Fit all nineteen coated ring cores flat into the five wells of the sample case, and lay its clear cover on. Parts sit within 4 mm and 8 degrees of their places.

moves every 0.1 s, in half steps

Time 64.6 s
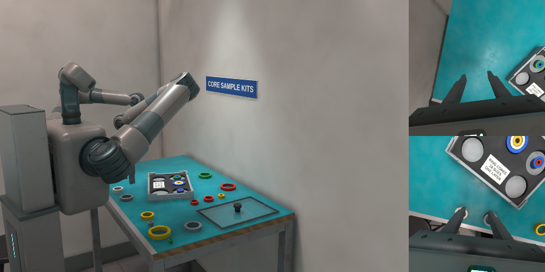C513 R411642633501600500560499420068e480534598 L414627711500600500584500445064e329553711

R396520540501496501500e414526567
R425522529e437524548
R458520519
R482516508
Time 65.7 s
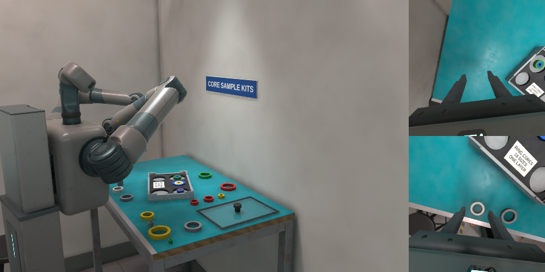C513 R399646639500600500561500421068e467538608 L414627711500600500584500445064e329553711

R504500496
hold
hold
hold
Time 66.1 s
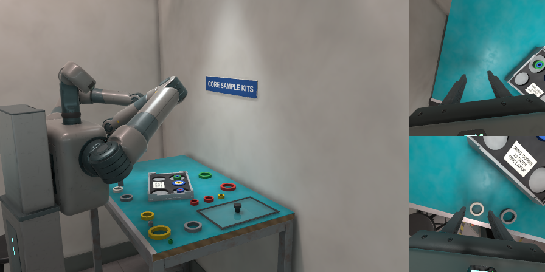C513 R400646638500600500561500421068e468538608 L414627711500600500584500445064e329553711

R500510497
R503520497
R503530497
R503534497
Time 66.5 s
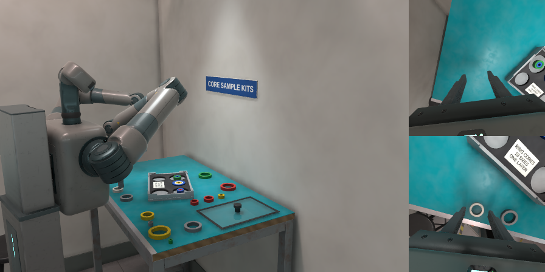C513 R400649638500600500561500421068e468540609 L414627711500600500584500445064e329553711

R503528497
R503520497
R501510499
hold
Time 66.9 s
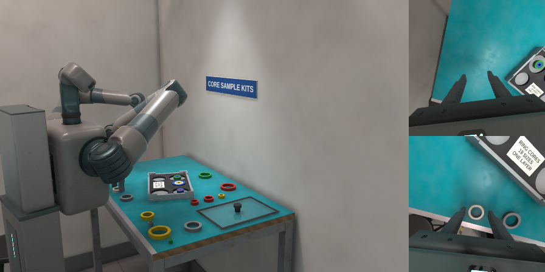C513 R400653638500600500561500421068e467542610 L414627711500600500584500445064e329553711

hold
R500500497500500500467
hold
hold
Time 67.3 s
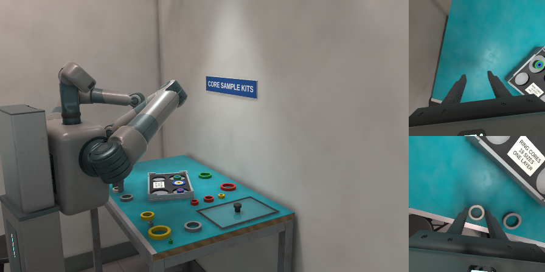C513 R400653639500600500561500421047e467543610 L414627711500600500584500445064e329553711

hold
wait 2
R500486497
R501468499
R508438497
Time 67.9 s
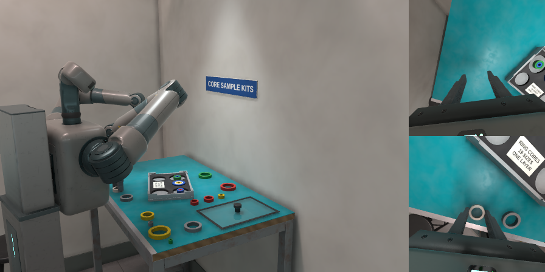C513 R400652639500600500561500421047e468542609 L414627711500600500584500445064e329553711

R522418493e528458463
R557422485e557460447
R595442479e583468433
R625466473
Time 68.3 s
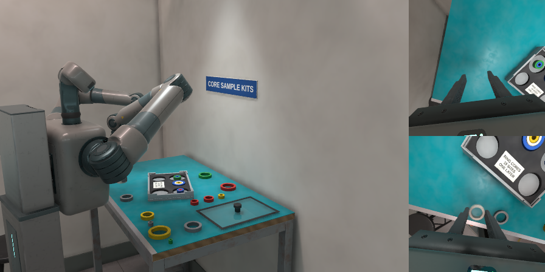C513 R407641637500600500561500421047e475535602 L414627711500600500584500445064e329553711

R639484473
R642494470
R642498470e604514413
R642498470e598514408
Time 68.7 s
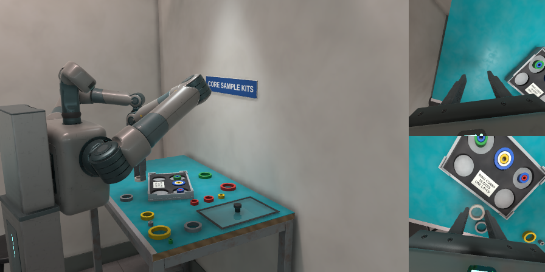C513 R430639633500600500561500421047e493536589 L414627711500600500584500445064e329553711

R642498470e592516405
R644498470e586518403
R643500468e579522402
R639504470e571524405
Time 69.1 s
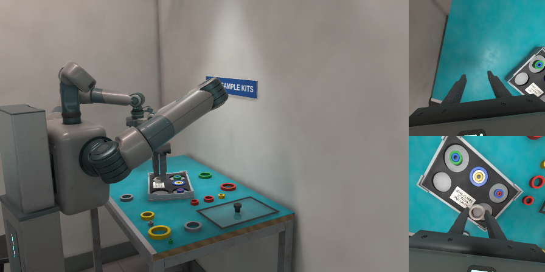C513 R453639629500600500561500421047e507538573 L414627711500600500584500445064e329553711

R628508473e561528415
R601516479e545528439
R570524483
R538524491
